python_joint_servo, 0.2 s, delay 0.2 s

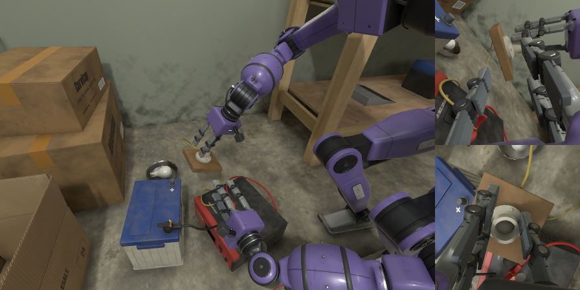R joints 27 65 -13 122 17 -67 123, 548 -354 299, 46 -19 -87, -85 -37 -38, 35. L joints 50 13 -19 68 116 -54 127, 536 -158 267, 18 -98 0, -41 -8 91, 46. Torso joints 13. Camera 667 258 806, -21 -75 -63, -97 24 3
right.servo_j([0.480, 1.139, -0.228, 2.132, 0.300, -1.176, 2.144])
right.gripper.move(0.035)
left.servo_j([0.880, 0.234, -0.332, 1.190, 2.021, -0.947, 2.221])
left.gripper.move(0.046)
torso.move(0.013)

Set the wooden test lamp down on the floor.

right.servo_j([0.397, 1.256, -0.166, 1.959, 0.488, -1.011, 2.031])
right.gripper.move(0.000)
left.servo_j([0.786, 0.346, -0.303, 1.383, 2.033, -0.965, 2.319])
